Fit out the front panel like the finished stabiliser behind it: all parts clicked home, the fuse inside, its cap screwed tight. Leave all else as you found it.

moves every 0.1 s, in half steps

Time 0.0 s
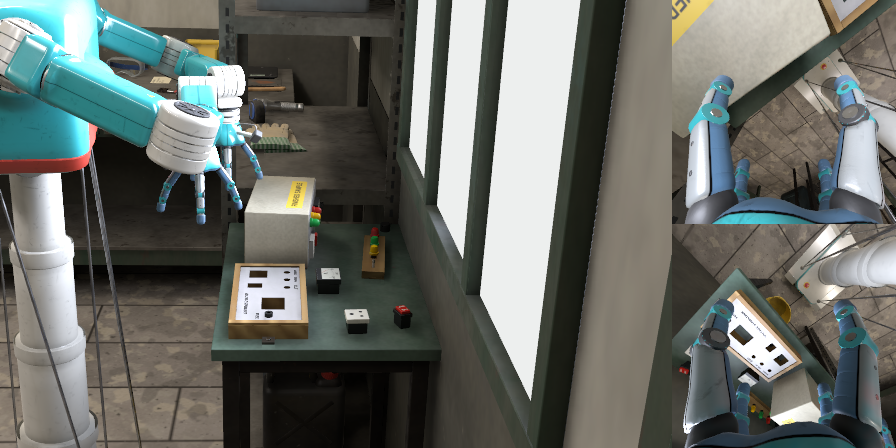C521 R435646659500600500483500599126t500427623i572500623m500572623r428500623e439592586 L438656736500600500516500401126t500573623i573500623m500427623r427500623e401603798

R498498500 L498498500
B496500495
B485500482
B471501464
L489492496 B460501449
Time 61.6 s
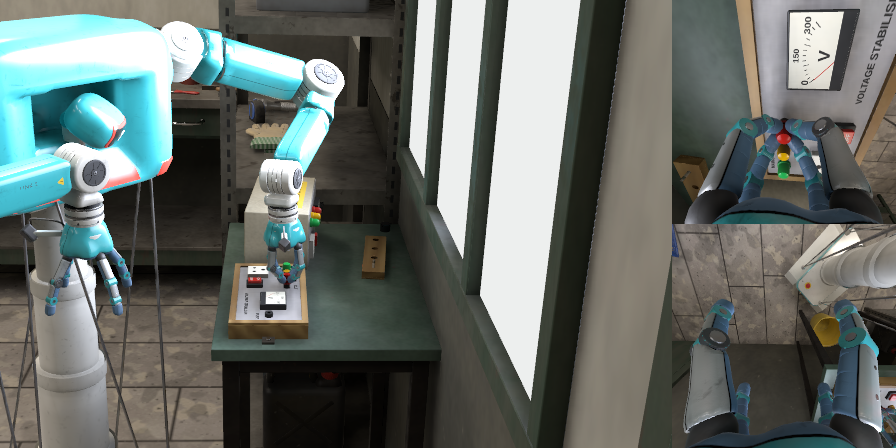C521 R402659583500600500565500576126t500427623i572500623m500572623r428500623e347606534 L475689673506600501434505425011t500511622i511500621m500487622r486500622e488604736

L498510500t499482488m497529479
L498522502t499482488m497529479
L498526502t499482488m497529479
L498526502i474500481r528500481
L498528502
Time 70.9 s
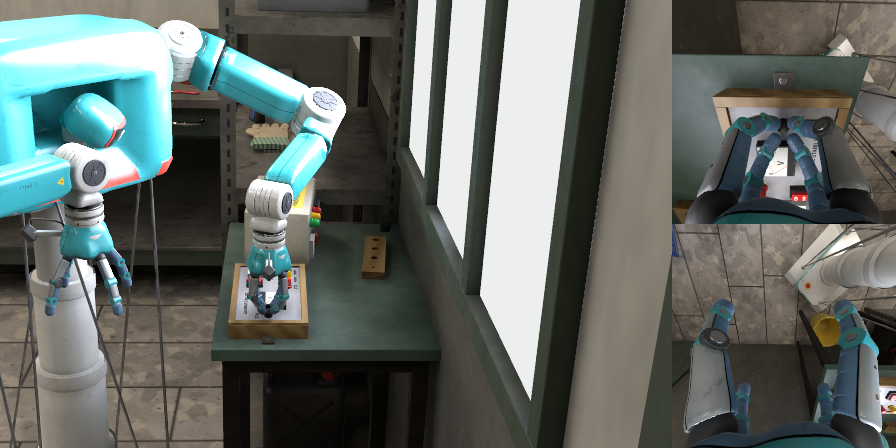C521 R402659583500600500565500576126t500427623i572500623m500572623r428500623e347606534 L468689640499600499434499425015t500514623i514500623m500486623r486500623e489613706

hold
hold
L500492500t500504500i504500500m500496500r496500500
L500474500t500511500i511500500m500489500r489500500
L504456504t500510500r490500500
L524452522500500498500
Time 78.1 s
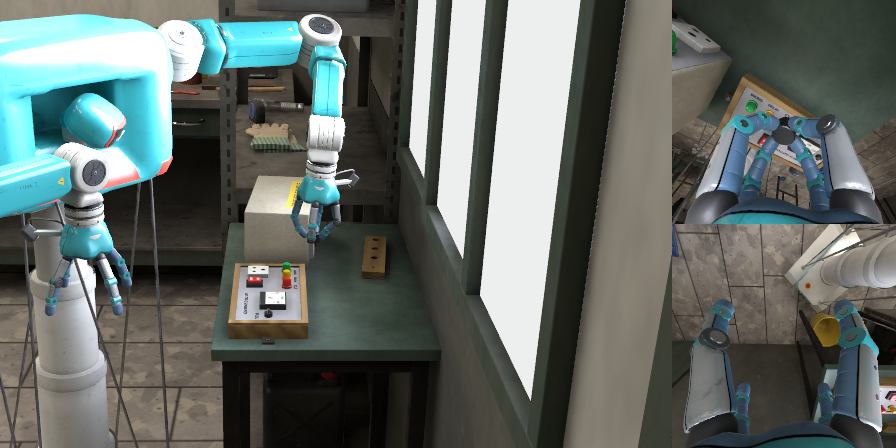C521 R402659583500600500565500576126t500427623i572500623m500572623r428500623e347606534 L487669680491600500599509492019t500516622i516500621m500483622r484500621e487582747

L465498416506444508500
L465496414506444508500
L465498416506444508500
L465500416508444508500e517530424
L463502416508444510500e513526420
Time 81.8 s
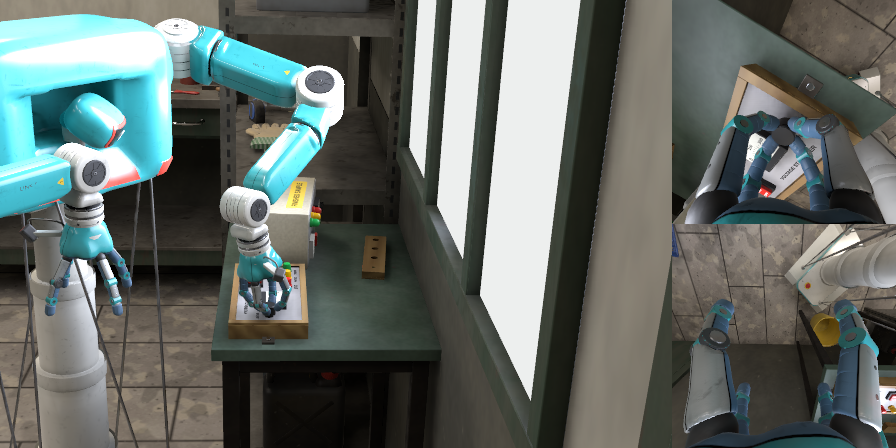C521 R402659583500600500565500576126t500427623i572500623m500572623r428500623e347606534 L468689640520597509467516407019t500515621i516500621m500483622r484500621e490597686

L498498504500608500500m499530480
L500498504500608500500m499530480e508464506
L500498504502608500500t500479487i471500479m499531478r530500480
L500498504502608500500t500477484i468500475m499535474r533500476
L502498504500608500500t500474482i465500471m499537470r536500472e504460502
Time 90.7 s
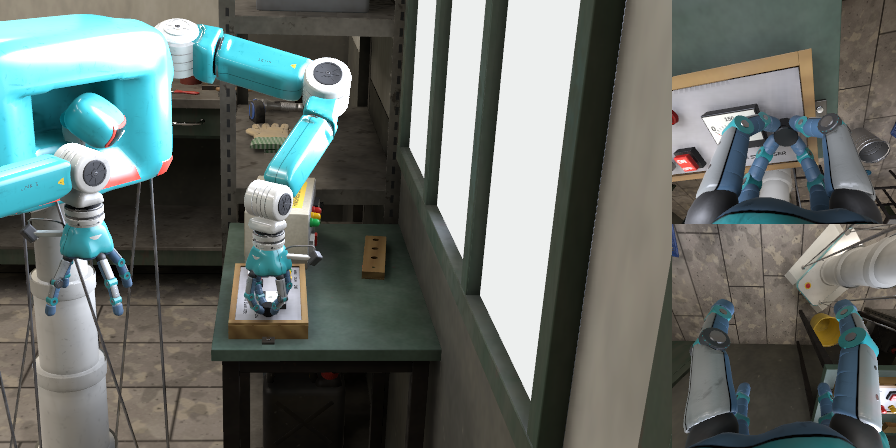C521 R402659583500600500565500576126t500427623i572500623m500572623r428500623e347606534 L468690641500600500561500421018t500517621i515500621m500485621r482500622e493595695

L498496500500614500500t500478485i472501479m500530478r532501476
L498494500500614500500t500477485i471501478m500531477r533501475
L498494500500616500500t500480487i474501481m500528480r530501479
L498496500502616500500t500481488i475501483m500527482r529501481e498476478
L498496500502614500500t500483490i478501486m500524485r526501484
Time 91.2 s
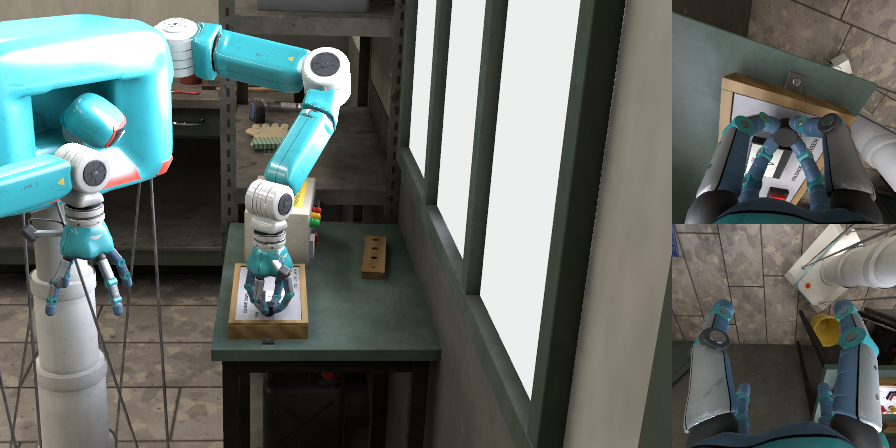C521 R402659583500600500565500576126t500427623i572500623m500572623r428500623e347606534 L468690641500600500448500414017t500517621i514500621m500485621r483500622e493589690

L496496500500614500500t500480488i475501482m500527481r529501480
L496496500500614500500t500484491i479501487m500523486r525501485e496478480
L496496500500614500500i479501487r525501485
L496496502500616500500t500482489i476501484m500526483r528501482
L496496502500616500500t500479487i473501481m500529479r531501478e494482480
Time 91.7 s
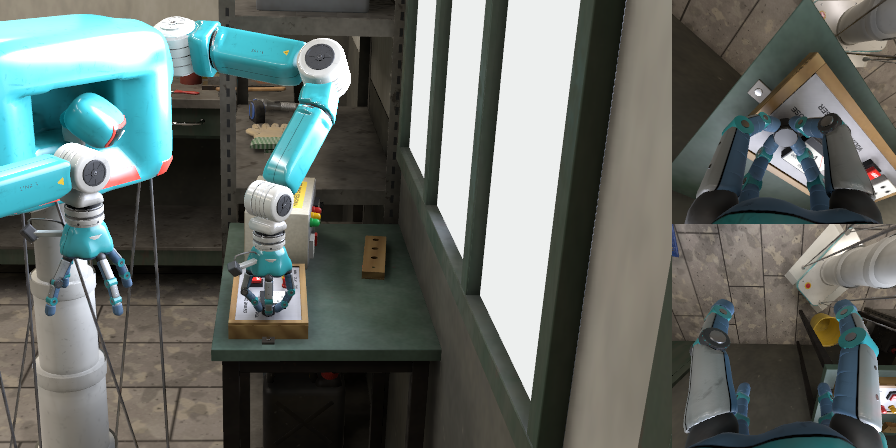C521 R402659583500600500565500576126t500427623i572500623m500572623r428500623e347606534 L468690640500600500400500506018t500517621i514500621m500485621r483500622e492584685

L496496502500614500500t500482489i476501484m500526483r528501482
L496496502500614500500t500479487i473501481m500529480r531501479
L496496502500614500500t500480488i475501482m500527481r530501480e492482476
L498496502500614500500t500483490i478501486m499524485r526501483
L498496502500614500500t500485491i480501487m499522486r524501485
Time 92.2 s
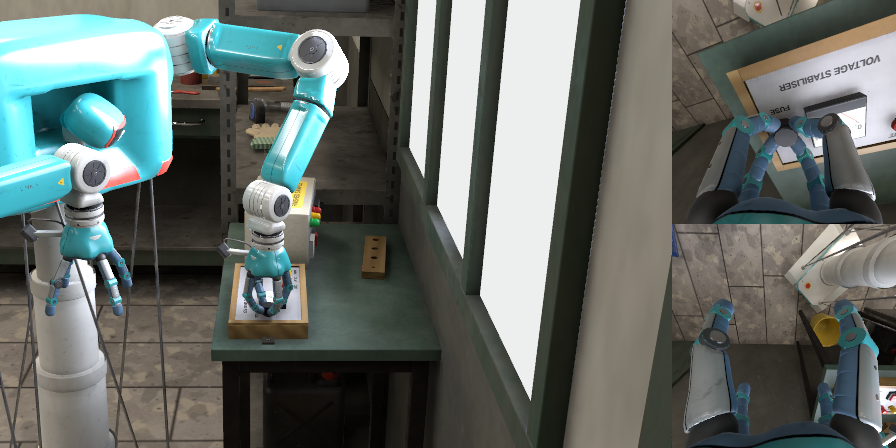C521 R402659583500600500565500576126t500427623i572500623m500572623r428500623e347606534 L468690640500600500449500586018t500516621i514500621m500485621r483500622e489579679

L498494502500610500500i480501487r524501485
L498494502502598500500t500484491i480501487r525501485
L498496502502560500500i480501487r525501485
L498496502500522500500t500483490i479501486r525501484
Li479501486r525501484
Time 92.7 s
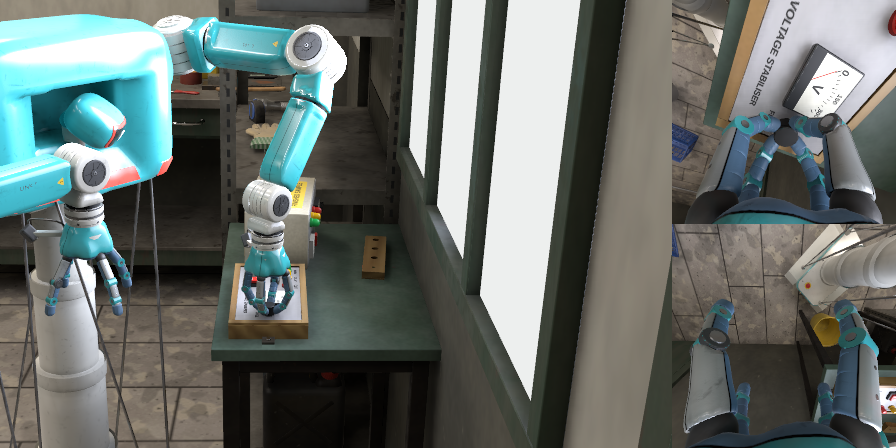C521 R402659583500600500565500576126t500427623i572500623m500572623r428500623e347606534 L467690641500600500526500597018t500517621i514500621m500485621r483500622e488576676

Li479501486m499522486r525501484
Lt500487493i484501490m499517490r520501489
Lt500496498i494500497m500506497r507500497
Lt500501500i501500500m500499500r499500500
Lt500502500i502500500m500498500r498500500
Lt500503500i503500500m500497500r498500500
L500494500t500503500i503500500m500497500r498500500
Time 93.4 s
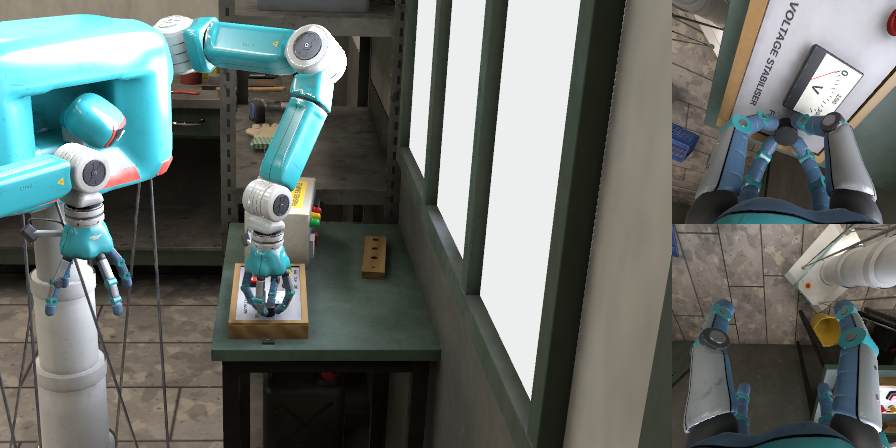C521 R402659583500600500565500576126t500427623i572500623m500572623r428500623e347606534 L467690641500600500526500596024t500520622i517500621m500482622r479500623e488576676

hold
Lt500501500i503500500m500498500r498500500
Lt500502501i504500501m500496501r498500500
L498494502500496500500t500502501i505500501m500495501r497500500
L498490504500490500500t500503501i505500502e498490498
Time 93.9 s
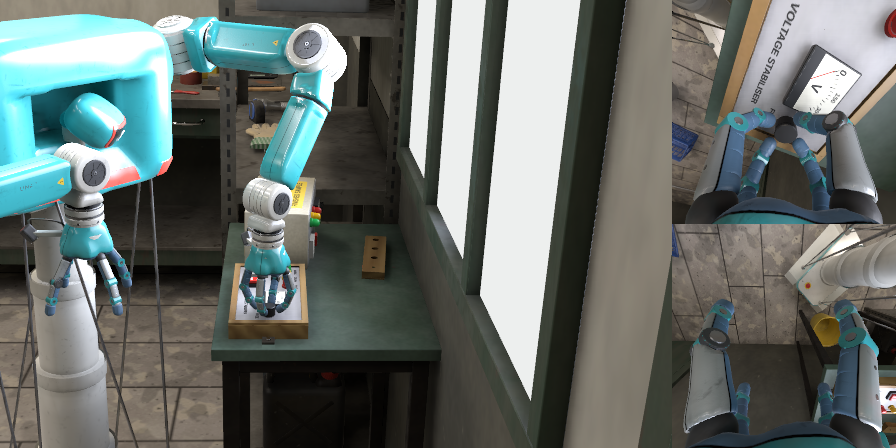C521 R402659583500600500565500576126t500427623i572500623m500572623r428500623e347606534 L467689641500600500524500597032t500523622i522500622m500477623r476500623e488576676

L500490502500478500500
L498494502500460500500r499500501
L498496502500428500500m500499500
L498498502500400500500m500499500
L500498502498386500500
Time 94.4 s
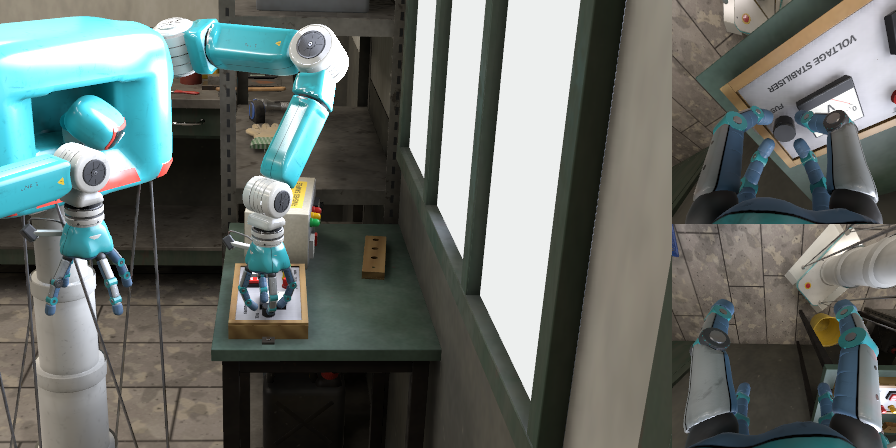C521 R402659583500600500565500576126t500427623i572500623m500572623r428500623e348607533 L467688641500600500461500592036t500525623i525500623m500475623r475500623e489577679

L500498502498384498500
L498498502500384500500
L498498500500384500500e506518518
L500498500500384500500
L498498500498384500500e504518514
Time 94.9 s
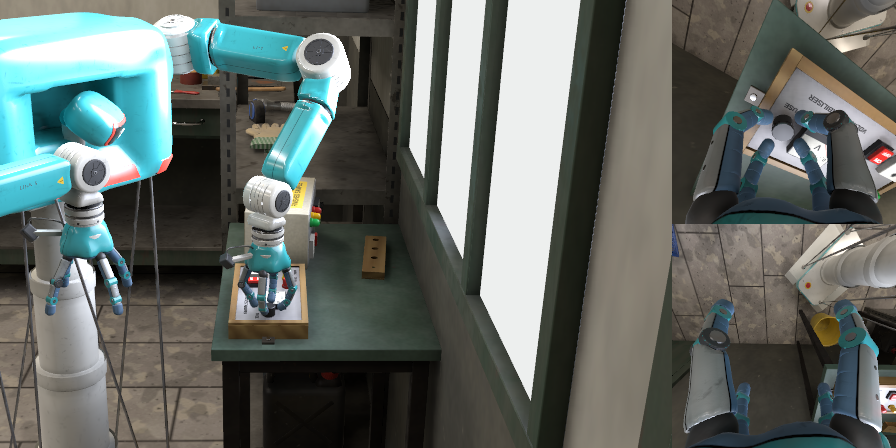C521 R402659583500600500565500576126t500427623i572500623m500572623r428500623e347606534 L467688641500600500400500507036t500525623i525500623m500475623r475500623e492582685

L498500502498382500500
L498496502500384500500
L498496502500384500500
L498498502500384498500e502520514
L500498502500384498500
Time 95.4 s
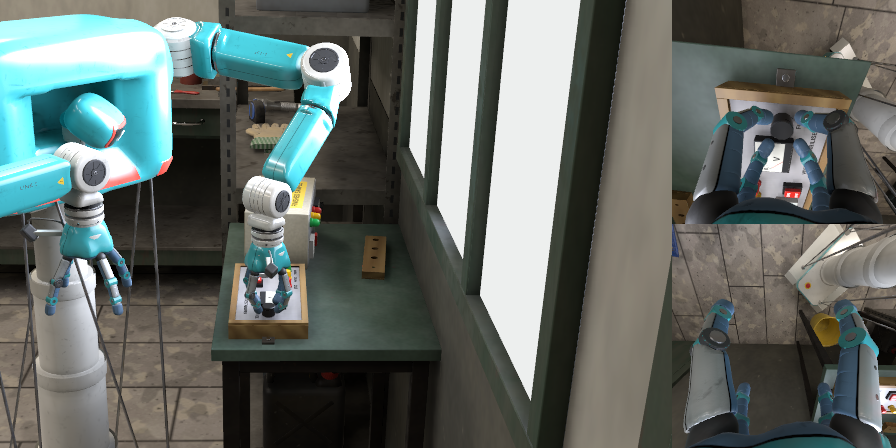C521 R402659583500600500565500576126t500427623i572500623m500572623r428500623e347606534 L467688641500600501449500414036t500525623i525500623m500475623r475500623e493587690

L500498500498384500500
L498498502498384500500e502520518
L498498502500384500500
L498496500500384500500
L498498500500382498500
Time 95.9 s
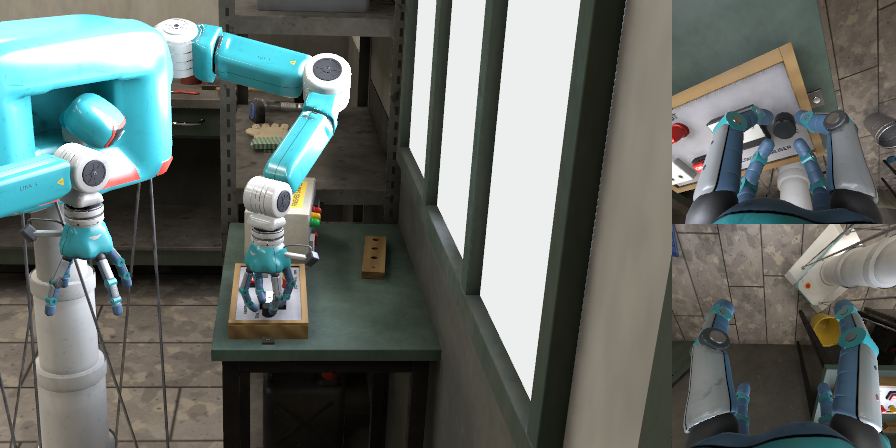C521 R402659583500600500565500576126t500427623i572500623m500572623r428500623e347606534 L468688641500600500554500416036t500525623i525500623m500475623r475500623e493593695

L498498502500382498500e498522512
L498498502498384500500
L498498500498384500500
L498498502500384500500e498520516
L500498502500384500500
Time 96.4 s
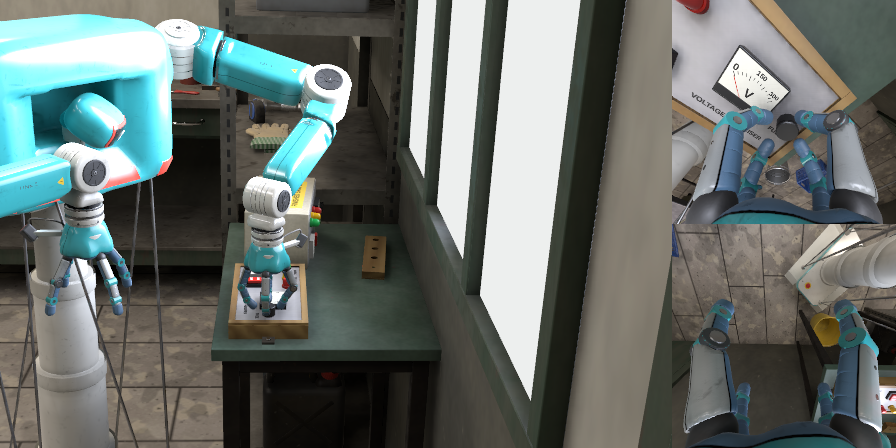C521 R402659583500600500565500576126t500427623i572500623m500572623r428500623e347606534 L467688641500600500599500511036t500525623i525500623m500475623r475500623e493600699

L500498500500384498500
L498498500500388500500e494526512
L498498502500400500500t500497500i496500500m500504500r505500500
L500500502500440500500t500496500i495500500r506500500
L498504500500480500500t500496500i495500500m500504500
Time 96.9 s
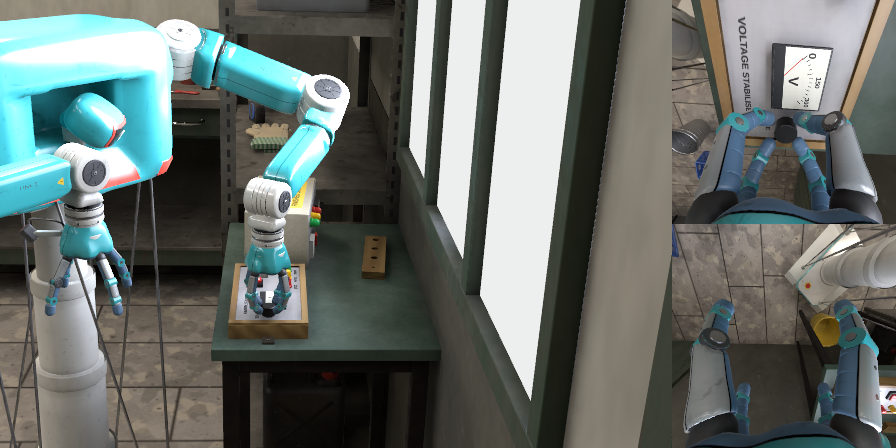C521 R402659583500600500565500576126t500427623i572500623m500572623r428500623e347606534 L468689641500600500561500579031t500522623i522500623m500478623r478500624e491606703

Lt500496500i495500500m500505500r506500499
L498500502t500496500i496500500r501500499
Lt500500499i498500499m500501500r503500499
Lt500494497i489500495m500510495r513500494
Lt500488494i481500489m500518490r522500489
Lt500489495i483500491m500517491
Lt500486493i480500488m500521488r526500485
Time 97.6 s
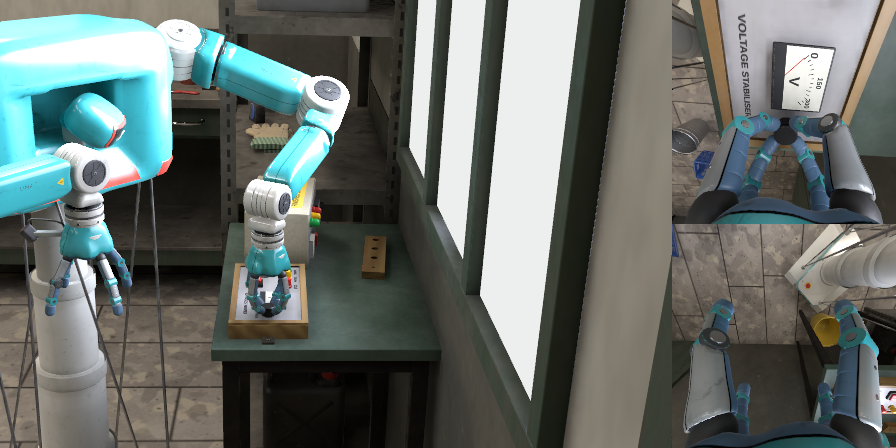C521 R402659583500600500565500576126t500427623i572500623m500572623r428500623e347606534 L468690641500600500561500580020t500517621i515500621m500483621r481500623e491606703

Lt500484491i477500485m500523485r529500482
L498496502500504500500t500482490i475500483m500526483r532500479
L498496502500530500500t500485492i479500487m500522487r529500483
L498498504500562500500t500486492r528500483e504484490
L498498504500590500500m500521488
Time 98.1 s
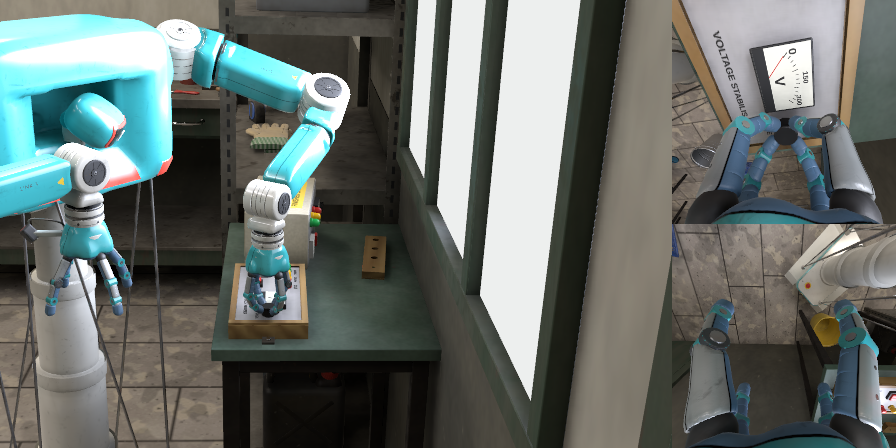C521 R402659583500600500565500576126t500427623i572500623m500572623r428500623e347606534 L468690641500600500583500556019t500517621i514500621m500484621r481500623e492605702

L500500504500606500500t500485491i479500486m500522486r529500482
L500500502500612500500t500483489i476500484m500525484r532500479e504476482
L500500502500614500500t500480487i473500481m500527481r534500476
L500498502502614502500t500479487i472500479m499529480r536500474
L500498500502614502500t500480488i473500481m499527482r534500476e502478482
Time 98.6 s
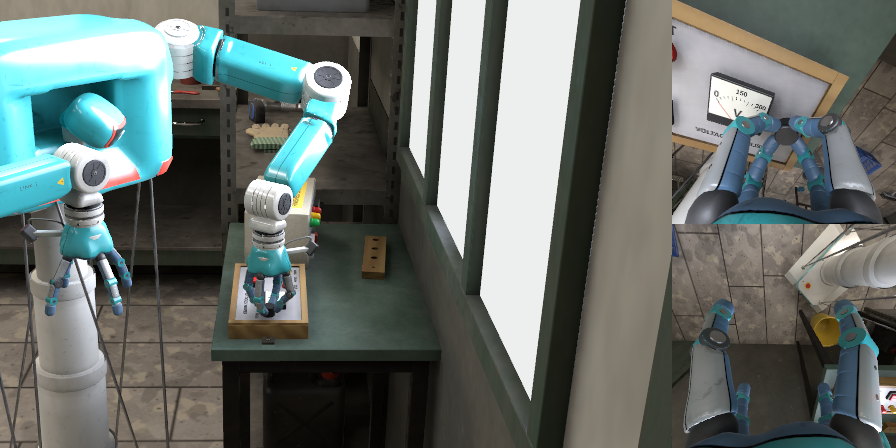C521 R402659583500600500565500576126t500427623i572500623m500572623r428500623e347606534 L468690641500600500589500454018t500517621i514500621m500485621r481500623e493598698

L500498500500616500500t500477485i470500477m499530478r537500471
L500498500500616500500t500480487i473500481m499527482r535500475e500478478
L498498498500614500500t500484491i480500487m499520488r529500482
L498498498500614500500t500483490i478500486m499521487r530500481
L498498498500614500500i477500485m499522486r530500480e498478478
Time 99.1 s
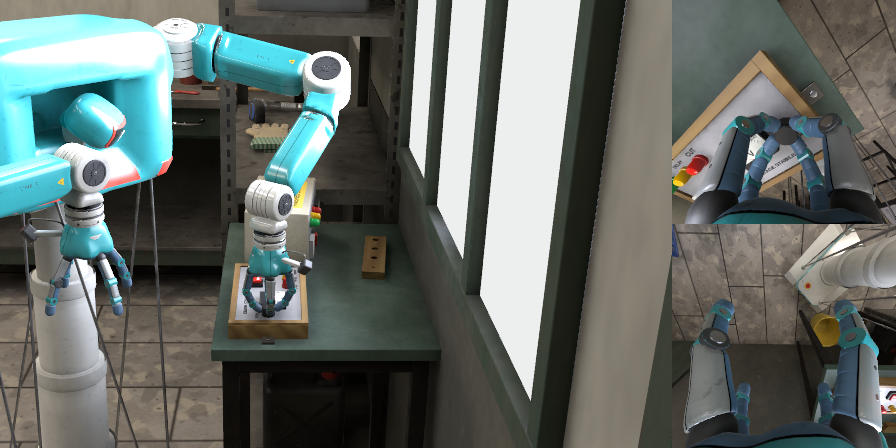C521 R402659583500600500565500576126t500427623i572500623m500572623r428500623e347606534 L469690641500600500501500400019t500517621i514500621m500485621r481500623e493592693

L498498498500614500500t500480488i474500482m499526483r534500477
L496498498502616500500t500478485i471500478m499529479r536500472
L496498498502616500500t500480487i474500481m499526482r534500476
L496498500500614500500t500478485i471500478m499529479r536500472e496478478
L494498500500614500500t500477484i469500476m499531477r538500470
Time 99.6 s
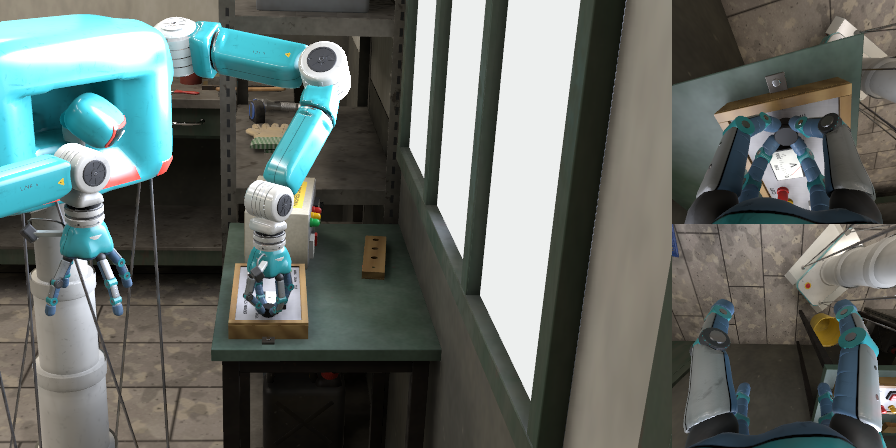C521 R402659583500600500565500576126t500427623i572500623m500572623r428500623e347606534 L468690640500600500412500453018t500517621i514500621m500485621r481500622e492586687

L494498500502614500500t500481489i475501483m499525484r533501477
L496498502502614500500t500481488i474501482m499526483r534501476
L496498502500614500500t500478486i471501478m499530479r537500472
L496498502500614500500t500483490i477501485m499523485r531501479e492478476
L496498502500614500500t500481488i474501482m499526482r534501475
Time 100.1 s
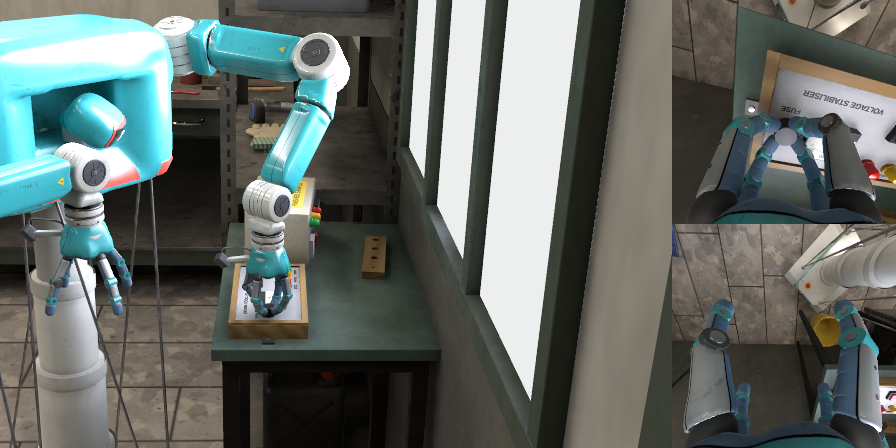C521 R402659583500600500565500576126t500427623i572500623m500572623r428500623e347606534 L468690640500600500417500556019t500516621i514500621m500484621r481500623e490581681

L496498502502616500500t500482489i475501483m498525483r533501477
L498496504502616500500t500483490i477501485m498523485r531501479
L498496504500614500500t500481488i474501482m498527482r534501475e500500498
L498498504500608500500t500483490i477501485m498523485r531501479
L498498504500598500500i477501485m498523485r531501479
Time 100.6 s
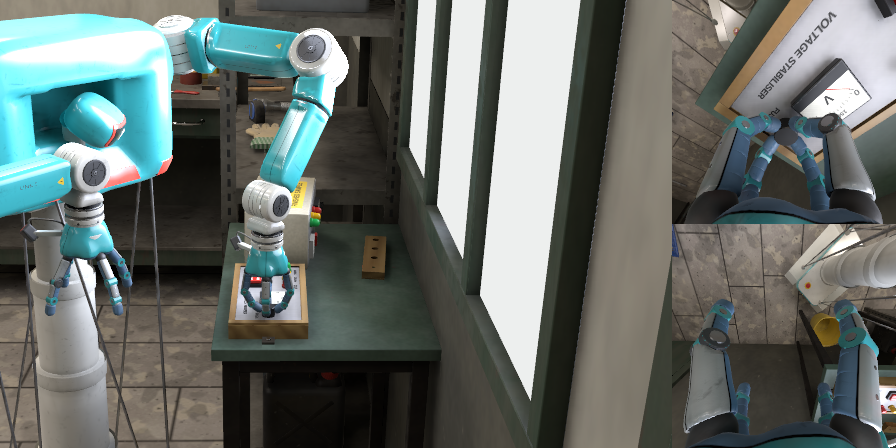C521 R402659583500600500565500576126t500427623i572500623m500572623r428500623e347606534 L467690641500600500508500600019t500516621i514500621m500484621r481500623e489578678

L498496502500560500500i477501485m498523485r531501479
L498496502500520500500i477501485m498523485
Li477501485m498523485
Li477501485m498523485
Lt500487493i482501490m498518490r525501485
Lt500495498i494500497m499507497r509500496
L500494500t500501500i501500500m500499500r499500500
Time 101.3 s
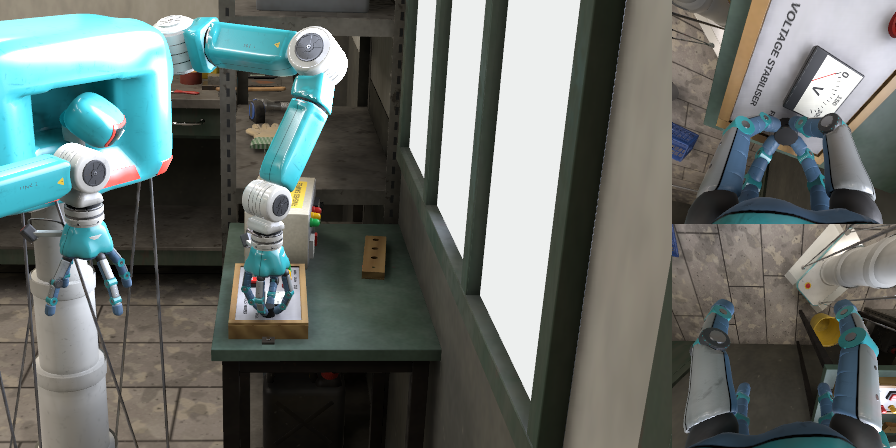C521 R402659583500600500565500576126t500427623i572500623m500572623r428500623e347606534 L467690641500600500525500597019t500517621i514500621m500484621r480500623e489577677

L500490502500496500500t500502500i502500500m500498500r498500500
L502486502500492500500t500503500i503500500m500497500r497500500
L500488502500480500500t500503500i503500500m500497500
L500494500500464500500t500502500r498500500
L498498500500438500500i504500500m500497500r497500500
